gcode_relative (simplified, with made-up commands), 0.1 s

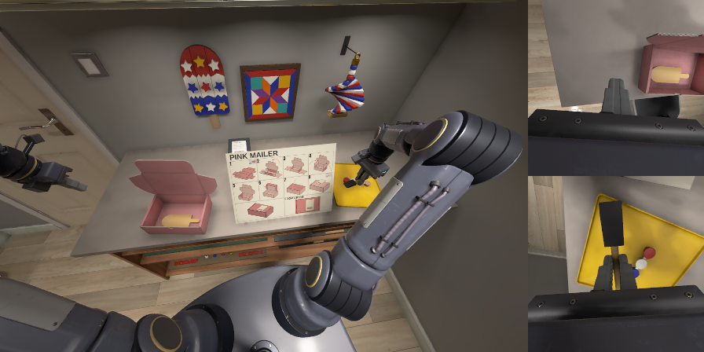R 359 -547 130, 1 0 -100, 100 7 1, 9. L 550 434 241, 20 -21 -96, -31 -94 14, 0. Base. Head -18 50. Camera 46 -24 701, 61 -20 -77, -31 -95 0

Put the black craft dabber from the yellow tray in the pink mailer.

T1 G91 G1 X-9.5 Y25.4 Z6.8 A-0.3 B-0.1 C-1.5 S7.6
